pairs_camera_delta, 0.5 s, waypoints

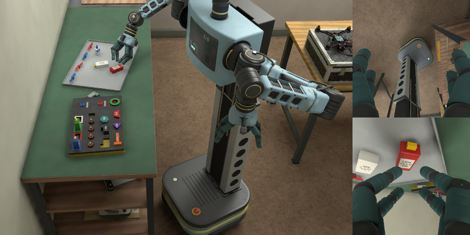R -291 -293 1914, -41 91 11, 82 42 -39, 24, tips 19 -20 132, 19 20 131, -19 20 131, -19 -20 132. L 197 64 1197, -3 72 70, -99 -12 9, 112, tips 19 66 131, 19 -66 131, -19 -66 131, -19 66 131. Base. Camera 2046, 3 -72 -70

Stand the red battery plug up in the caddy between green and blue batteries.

R: position x=-1 y=-2 z=+10 rotation rx=-4.0 ry=+9.6 rz=+13.4 index index_x=+0 index_y=+0 index_z=+0 middle middle_x=+0 middle_y=+0 middle_z=+0 ring ring_x=+0 ring_y=+0 ring_z=+0 | L: position x=+0 y=+0 z=+0
